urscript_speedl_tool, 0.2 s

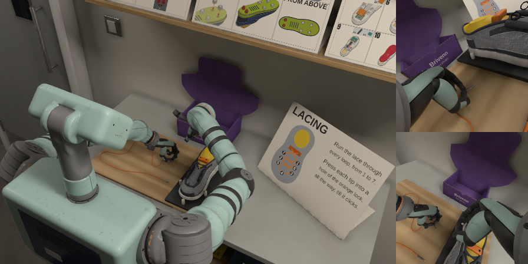R -32 977 1088, -45 89 -1, 47 24 85, 4, tips 15 28 91, 15 51 92, 6 37 63. L -102 1127 1128, 21 94 -27, -80 0 -60, 0, tips 15 -32 91, 16 -44 92, 5 -37 55. Base. Camera 1150, 0 65 76, 100 0 0

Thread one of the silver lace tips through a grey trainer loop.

speedl(in_tool([0.000, 0.000, 0.000, 0.00, 0.00, 0.00]), a=5) # right
rq_move(244) # right
set_thumb([0.000, 0.000, 0.000]) # right
set_index([0.000, 0.000, 0.000]) # right
set_middle([0.000, 0.000, 0.000]) # right
speedl(in_tool([0.007, -0.001, -0.025, 0.00, 0.00, 0.00]), a=5) # left
rq_move(255) # left
set_thumb([0.004, -0.009, -0.004]) # left
set_index([0.005, 0.006, -0.007]) # left
set_middle([0.000, 0.000, 0.006]) # left
set_base([0.000, 0.000, 0.00])
